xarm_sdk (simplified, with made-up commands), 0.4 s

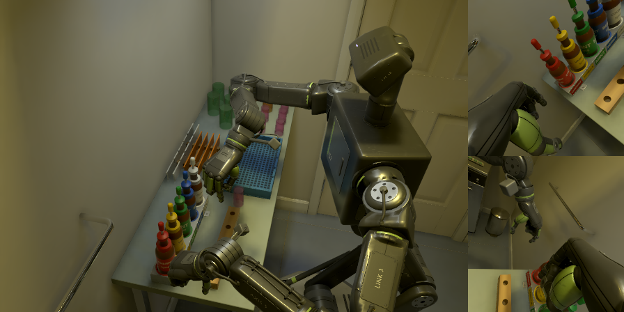R 411 70 268, 8 21 -97, 68 70 21, 0, tips 21 44 81, 17 47 124, 6 44 75, -10 40 66, -23 39 59. L 482 255 164, -1 0 -100, -83 56 1, 41, tips 15 -8 125, 15 -85 125, 6 -43 75, -10 -41 66, -21 -39 59. Base. Camera 410 800 1021, -3 -77 -64, -100 2 2
right.set_servo_cartesian([411.3, 70.0, 267.9, 167.8, -5.0, 136.7])
right.set_gripper_position(0)
right.move_thumb(21.5, 43.6, 80.7)
right.move_index(17.3, 47.4, 124.1)
right.move_middle(5.8, 43.8, 74.7)
right.move_ring(-10.1, 39.8, 65.9)
right.move_little(-22.7, 39.1, 59.5)
left.set_servo_cartesian([482.3, 255.4, 164.1, 179.6, -0.1, -124.1])
left.set_gripper_position(367)
left.move_thumb(14.9, -7.9, 124.7)
left.move_index(15.1, -85.2, 125.4)
left.move_middle(5.7, -43.5, 74.5)
left.move_ring(-9.6, -40.7, 66.2)
left.move_little(-21.5, -39.2, 59.2)
base.move(0.0, 0.0, 0.0)

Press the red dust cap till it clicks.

right.set_servo_cartesian([338.8, 52.7, 267.6, 168.2, -5.1, 145.6])
right.move_thumb(22.2, 44.2, 80.4)
right.move_index(17.2, 47.3, 124.1)
right.move_ring(-10.1, 39.8, 65.8)
left.set_servo_cartesian([482.0, 255.4, 163.8, 179.6, -0.2, -124.1])
left.set_gripper_position(366)
left.move_thumb(14.8, -8.1, 124.7)
left.move_index(14.4, -85.5, 125.6)
left.move_middle(5.7, -43.5, 74.6)
left.move_ring(-9.7, -40.7, 66.4)
left.move_little(-21.2, -39.1, 58.6)
base.move(0.0, -0.1, 0.0)
